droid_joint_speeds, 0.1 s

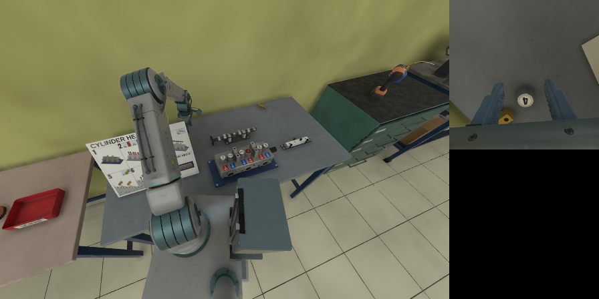R joints 70 52 -16 84 19 46 -87, 166 -583 79, 2 0 -100, 11 99 1, 50. Torso joints 605. Base. Head -89 54. Camera -75 77 766, 1 -58 -81, -100 -2 0

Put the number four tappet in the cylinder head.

[-0.20, 0.18, -0.02, -0.27, -0.05, 0.10, 0.36, 0.55, -0.014, 0.000, 0.000, 0.00, 0.00, 0.00]
